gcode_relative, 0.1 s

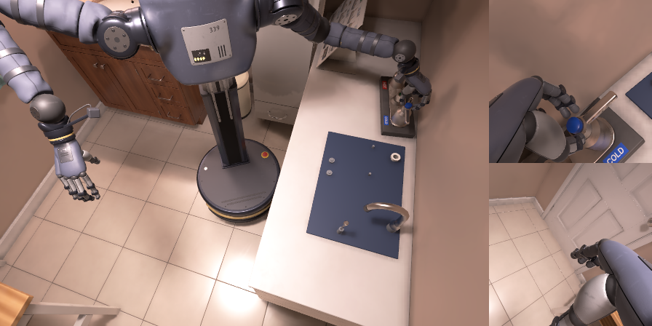R 351 -409 323, 0 0 -100, 100 0 0, 96, tips 15 -12 123, 21 106 124, 4 106 125, -13 107 122, -28 104 102. L 225 702 141, 3 -3 -100, -64 -77 0, 29, tips 15 -25 124, 24 -68 125, 7 -69 125, -10 -41 62, -21 -40 56. Base. Camera 800 0 1011, -49 3 -87, 21 97 -8

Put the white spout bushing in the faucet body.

T2 G91 G1 X1.8 Y-9.1 Z7.3 A0.0 B0.0 C0.3 S26.9
T2 M100 (ring) 0.0 0.2 0.9
T2 M100 (little) -0.3 -0.2 1.1
